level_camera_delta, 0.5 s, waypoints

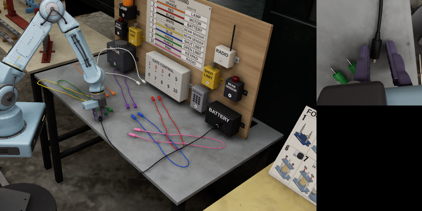R -207 988 1405, 16 95 -26, -84 -1 -55, 24. Base. Camera 1004, 3 55 84, 100 -5 0

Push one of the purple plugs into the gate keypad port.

R506456523500502500500 B500500500
